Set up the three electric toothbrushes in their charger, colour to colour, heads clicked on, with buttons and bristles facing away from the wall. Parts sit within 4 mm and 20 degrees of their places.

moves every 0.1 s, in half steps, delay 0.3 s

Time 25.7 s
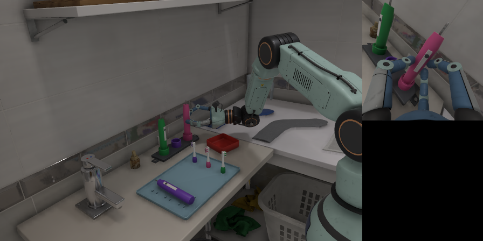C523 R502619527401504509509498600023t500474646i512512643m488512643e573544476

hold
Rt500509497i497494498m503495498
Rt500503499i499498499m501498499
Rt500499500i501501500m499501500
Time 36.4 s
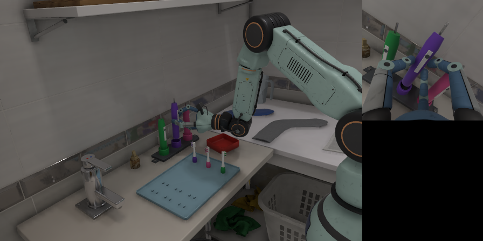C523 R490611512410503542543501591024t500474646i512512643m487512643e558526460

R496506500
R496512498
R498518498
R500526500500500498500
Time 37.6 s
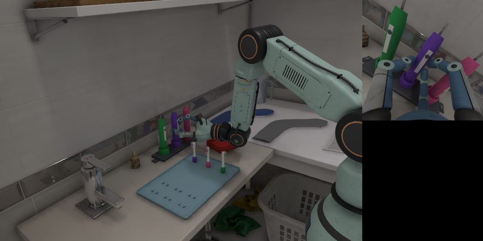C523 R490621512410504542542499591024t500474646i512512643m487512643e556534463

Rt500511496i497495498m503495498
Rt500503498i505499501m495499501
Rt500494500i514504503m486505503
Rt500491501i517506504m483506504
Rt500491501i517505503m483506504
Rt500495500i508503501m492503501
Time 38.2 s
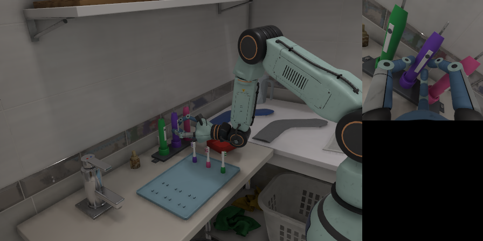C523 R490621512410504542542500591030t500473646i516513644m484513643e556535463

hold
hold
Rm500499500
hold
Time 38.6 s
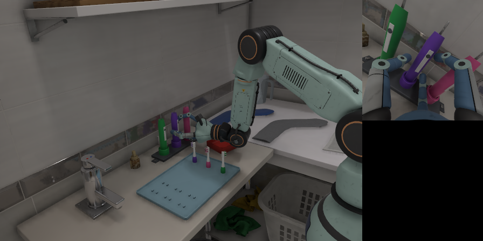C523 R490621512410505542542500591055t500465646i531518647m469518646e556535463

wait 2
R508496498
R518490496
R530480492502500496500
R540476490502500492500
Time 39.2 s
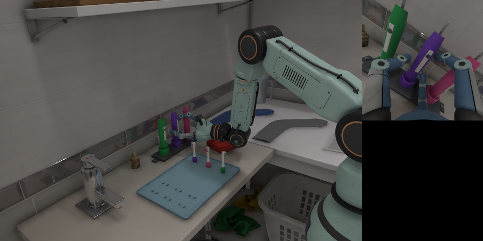C523 R490621512410505542542500591054t500465646i531518647m469517646e556534463

R538476492504500480500
R532478492506498464500t500504500i496498500m504498500
R522484492510496450500
R518490492514494436500t500504500i496498500m504498500
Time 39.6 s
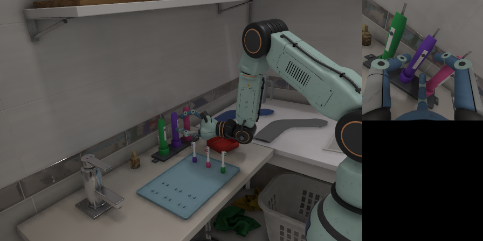C523 R497617510410509543543496590054t500465646i531518646m469517646e561526461

R516492490518492430500t500504500i496498500m504498500
R516488488522488430500t500504500i496498500m504498500
R518482486526480432500t500501500i499499500m501499500
R518480482528474438500t500505499i493496498m507496498
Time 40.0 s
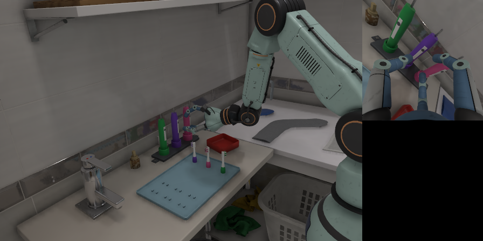C523 R502615508418540542533473590046t500469646i527516646m473515646e566508449

R514476482532466444500t500502500i497498499m503499499
R510474482534460450500t500506498i492495497m508495497
R504474482536452458500t500501500i499499500m501499500
R500478480536446464500t500498501i503502502m497502502
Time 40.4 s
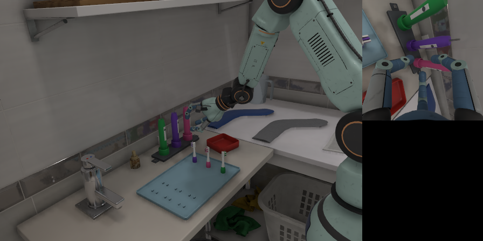C523 R507612504438567541498446584036t500473646i522513646m478512646e569497435

R496484480536442470500
R492488480534438474500t500498501i503502501
R490494480532436476500
R490496480530436476500
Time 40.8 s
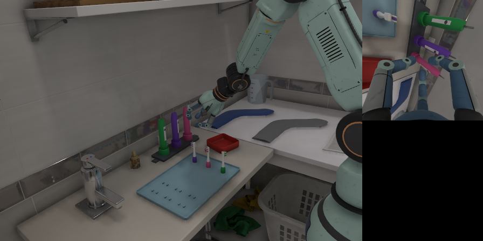C523 R508606501445574539451434557033t500474646i521512646m479512646e572492429

R492498480530436476500
R492500480530436476500
R494504482528436476500
R494508480526434476500
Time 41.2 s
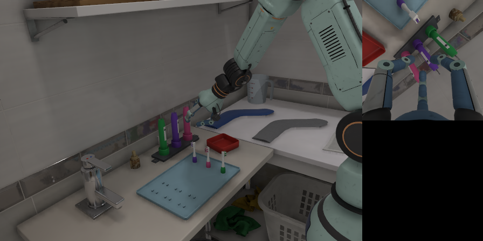C523 R505605496442576529422438508037t500473647i523513646m477513647e572492429

R494510480526432476500
R494510480524432476500
R496510482522432476500
R498512482522432476500
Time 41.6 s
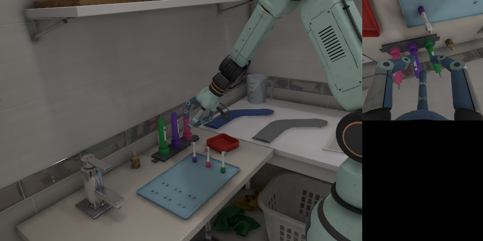C523 R504606491445582517421456457037t500473647i523513646m477513647e571493429

R500516482520432476500
R498518482518432474500
R498518482516432472500
R500518484514432470500
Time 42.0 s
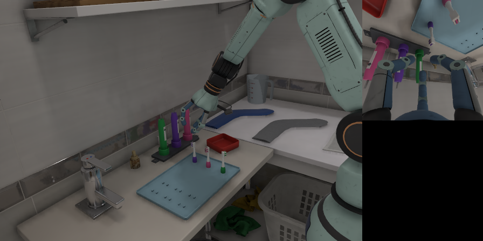C523 R503609487455589506449480416037t500473647i523513646m477513647e568495431

R502522484514432468500
R500522486512434468500
R500520490510440470500
R502516494510452474500
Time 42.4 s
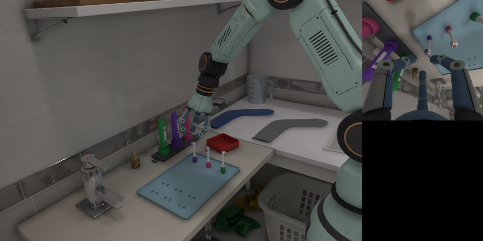C523 R504613483475597498496496400037t500473647i523513646m477513647e562498433

R500510496508466482500
R500506498504478488500
hold
R500502500500498498500
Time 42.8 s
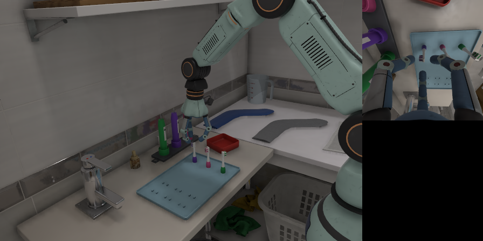C523 R504617481496600499536500407037t500473647i523513646m477513647e556502433

hold
hold
R498508498
R498520498
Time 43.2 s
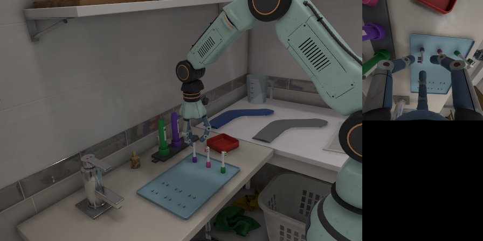C523 R505618481501600500543499410037t500473647i523513646m477513647e555503433

R496540500
R496556500
R498560498
R500554498
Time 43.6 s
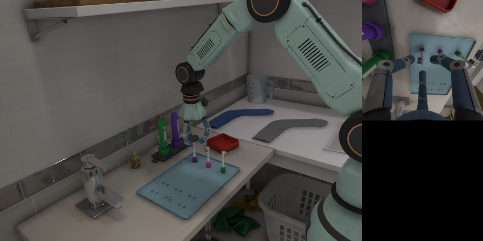C523 R504621481500600500543500409037t500473647i523513646m477513647e553505435

R502540500
R502522500
hold
hold
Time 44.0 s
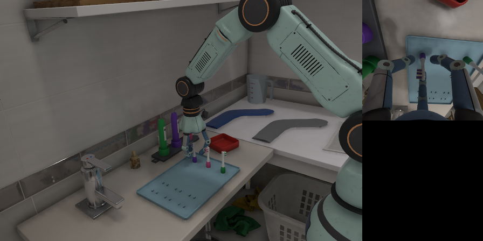C523 R504633480501600499543499409037t500473647i523513646m477513647e549511438

R500500500
Rt500512500i490494500m511494500
hold
Rt500512500i490494500m512493499
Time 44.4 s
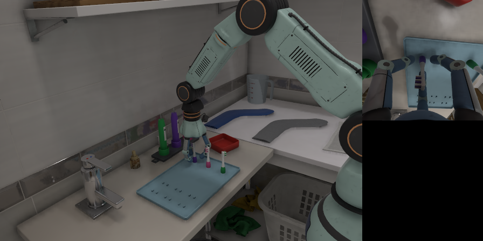C523 R504635480500600500542500409037t500473647i523513646m477513647e549511438

Rt500504498i495497498m506496497
Rt500513494i484491491m517490490
Rt500520489i476486483m524486483
R500498500t500520489i476486483m523487483
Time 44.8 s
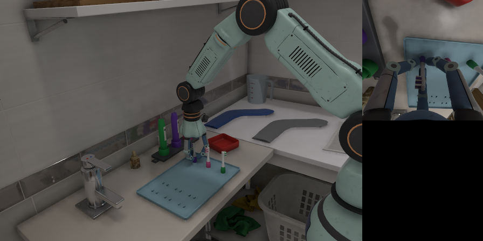C523 R504635481500600500542500409012t500486647i513507646m489507646e549511438

R500494500t500521487i475485481m523486482
R500488500i476485482
R500480500
R500472500
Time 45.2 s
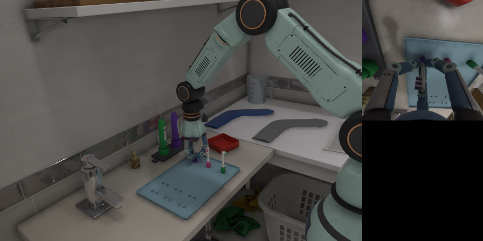C523 R504634481500600500542499409006t500488645i510507645m492505644e549511438

R500466500
R500468500
R500476500t500521487i476484481m524486481
R500486500
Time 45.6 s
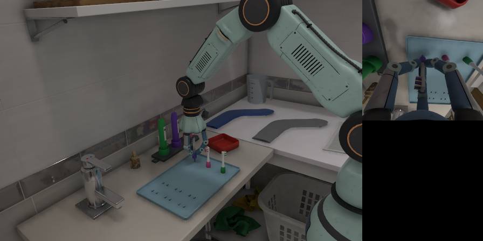C523 R504629481500600500542500409006t500488645i510507645m492505644e551508436

R500492500
hold
hold
hold
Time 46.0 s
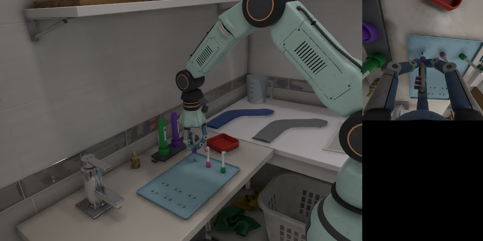C523 R504625481500600500542500409005t500488645i510507645m492505644e553506435

hold
Ri477483481m524487482
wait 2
R494492508506506506500
R486482516510514512500
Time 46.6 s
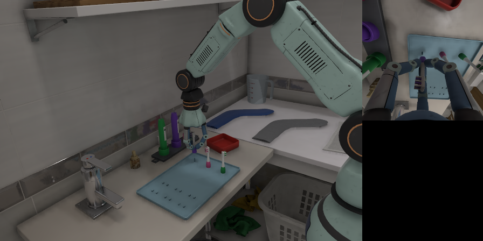C523 R504625481500600500542500409005t500488645i510506645m492505644e553506435

R476464524514526520500
R466450534520538528500
R460436542522546538500
R454424546522554546500
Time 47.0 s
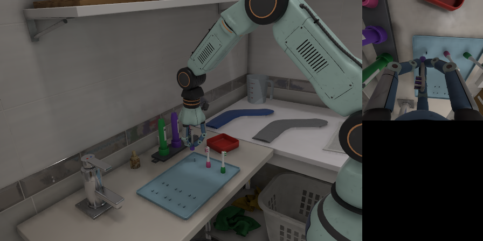C523 R501620484492599507532509406005t500488645i510506645m492505644e555503433

R454422546518556550500
R454426544510556552500
R458434544502556552500
R460440544494558552500
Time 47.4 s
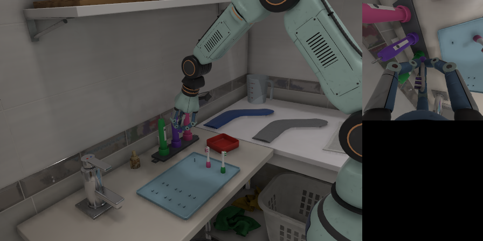C523 R491605495468590530488528405005t500488645i510506645m492505644e561496428

R464450544486558550500
R470464542478558544500i477482481m523487482
R478476540470560540500
R484486536466558534500
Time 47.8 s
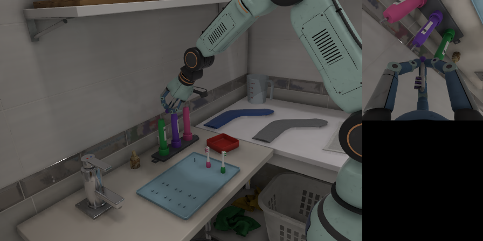C523 R482591505453576545441510420005t500488645i510506645m492505644e563495426

R490494532460558528500
R496502528454558522500
R500508524452558514500
R502510520450558508500
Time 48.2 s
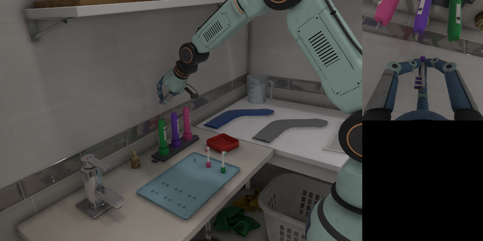C523 R478587513454575547414475456005t500488645i510506645m492505644e561498430

R506512514450558500500
R510512510448558494500
R512506500450556486500
R518502492452554478500
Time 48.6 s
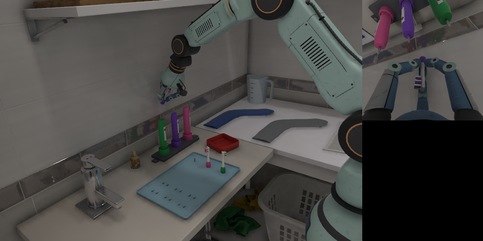C523 R479590517467588534408462509005t500488645i510506645m492505644e556504436

R522496484460550474500
R524492480468540474500i478482482m522487483
R522492480478530478500
R516496484486518484500
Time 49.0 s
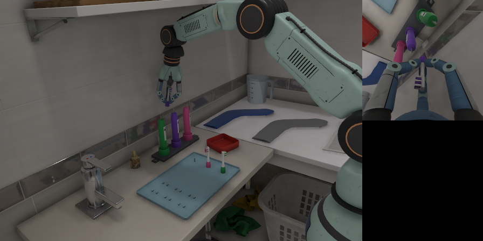C523 R483591515489599510418485555005t500488645i510506645m492505644e549517445

R508498490494508492500
R502500498
hold
R500500500498500500500
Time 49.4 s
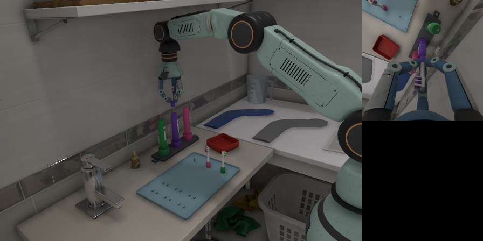C523 R487589511501600499427501568005t500488645i510506645m493505644e546524448

hold
hold
R500502502
R500504504
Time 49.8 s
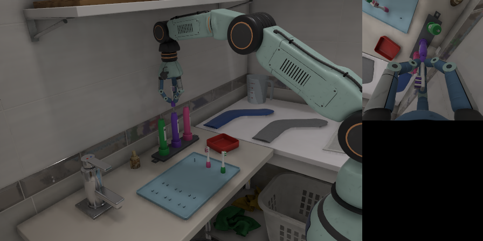C523 R487589511501600498427502569005t500488645i510506645m493505644e546524449

R500508506500502502500
R500512506
R500516504500502502500
R500520502
R500522500m521486484
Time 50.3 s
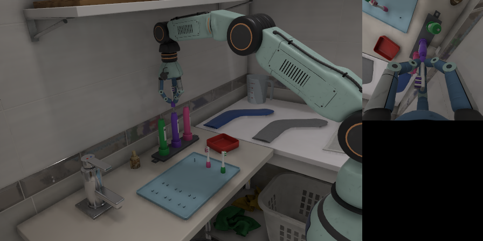C523 R487591512500600498428502569005t500488645i510506645m493505644e546525449

R500522500
R500522500
R500520502
R500518500
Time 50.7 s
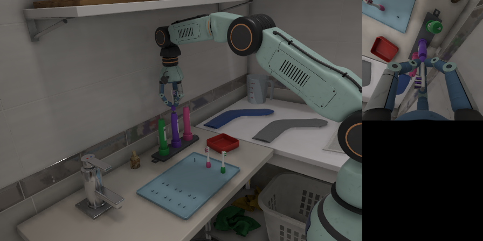C523 R487595512500600498428501570005t500488645i510506645m492504644e546525450

R500516500
hold
hold
R498510502
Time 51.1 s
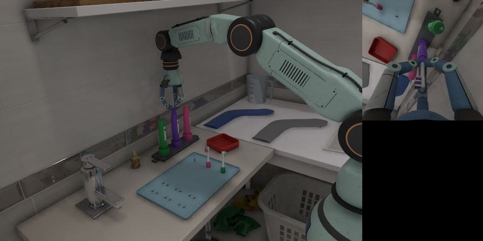C523 R487597512500600498428501570005t500488645i510506645m493504644e546525450

R498506502
R500502500500506500500
R500498500500514500500
R500494500500522500500
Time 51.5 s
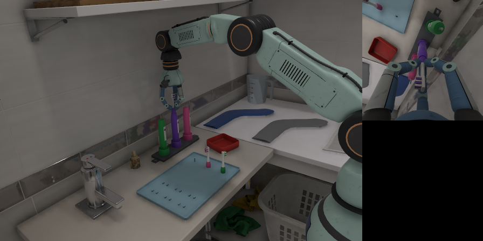C523 R487597512500600498428501570005t500488645i510506645m493504644e546526450

R500492500500528500500
R500492500500524500500i478482482m520487485
R500494500500518500500
R500498500500510500500
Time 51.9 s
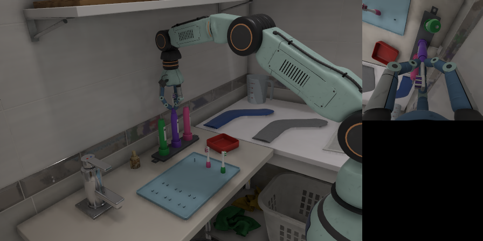C523 R487596512499600498440501580005t500488645i511506645m493504644e546525449

hold
hold
R500502500i479483483m519487486
R500506500
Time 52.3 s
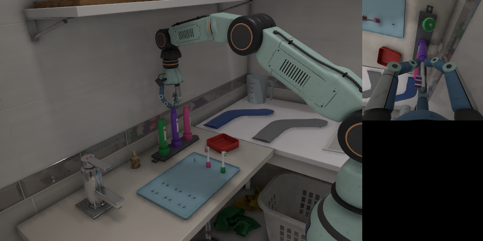C523 R487596512499600498447501585005t500488645i511506645m493504644e546525449

R500508500
R500506500t500516491i483487488m515490490
R500504500t500506498i494495497m505496497
Rt500499500i501500500m499500500
Rt500497500i503501500m497502500
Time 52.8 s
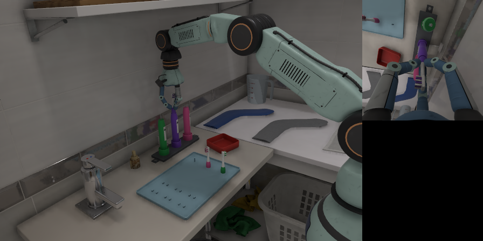C523 R487597512499600499447501585006t500488645i511506645m492504644e546525450

Rt500496499i504502500m496503500
Rt500487500i512507500m486508501
Rt500486501i511507501
Rt500492501i508505501m490506501
